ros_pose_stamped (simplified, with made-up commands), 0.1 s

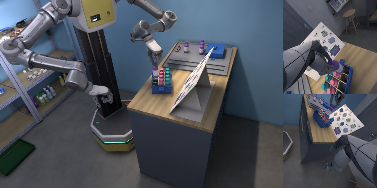R 551 -328 981, 0 0 -100, 34 94 0, 31, tips 13 18 134, 16 83 135, 7 47 80, -11 44 71. L 545 74 1045, -1 1 -100, -100 0 1, 8, tips 16 -33 134, 17 -66 135, 7 -48 68, -11 -46 60. Base. Camera 1369 -678 1700, -63 47 -62, 66 75 -11
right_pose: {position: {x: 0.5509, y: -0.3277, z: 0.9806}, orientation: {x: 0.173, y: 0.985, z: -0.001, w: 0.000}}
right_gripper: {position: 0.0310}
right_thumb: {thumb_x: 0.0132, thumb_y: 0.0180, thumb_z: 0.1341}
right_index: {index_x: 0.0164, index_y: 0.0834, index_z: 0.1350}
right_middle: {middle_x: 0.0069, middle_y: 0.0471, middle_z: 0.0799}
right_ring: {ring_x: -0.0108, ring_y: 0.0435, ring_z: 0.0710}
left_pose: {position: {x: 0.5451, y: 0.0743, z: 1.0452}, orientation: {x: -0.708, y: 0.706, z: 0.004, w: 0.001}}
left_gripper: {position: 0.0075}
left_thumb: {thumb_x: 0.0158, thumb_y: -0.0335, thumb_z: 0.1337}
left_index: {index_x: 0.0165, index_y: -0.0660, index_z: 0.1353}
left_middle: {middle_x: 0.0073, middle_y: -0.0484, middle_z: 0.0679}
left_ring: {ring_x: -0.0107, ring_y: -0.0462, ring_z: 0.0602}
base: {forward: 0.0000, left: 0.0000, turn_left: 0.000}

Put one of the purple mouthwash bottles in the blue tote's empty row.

right_pose: {position: {x: 0.5509, y: -0.3273, z: 0.9807}, orientation: {x: 0.173, y: 0.985, z: -0.001, w: 0.000}}
right_thumb: {thumb_x: 0.0130, thumb_y: 0.0179, thumb_z: 0.1341}
right_index: {index_x: 0.0165, index_y: 0.0834, index_z: 0.1350}
right_middle: {middle_x: 0.0069, middle_y: 0.0472, middle_z: 0.0796}
right_ring: {ring_x: -0.0108, ring_y: 0.0439, ring_z: 0.0708}
left_pose: {position: {x: 0.5434, y: 0.0634, z: 1.0214}, orientation: {x: -0.699, y: 0.715, z: -0.001, w: 0.000}}
left_gripper: {position: 0.0000}
left_thumb: {thumb_x: 0.0175, thumb_y: -0.0569, thumb_z: 0.1250}
left_index: {index_x: 0.0207, index_y: -0.0421, index_z: 0.1260}
left_middle: {middle_x: 0.0072, middle_y: -0.0482, middle_z: 0.0676}
left_ring: {ring_x: -0.0106, ring_y: -0.0454, ring_z: 0.0608}
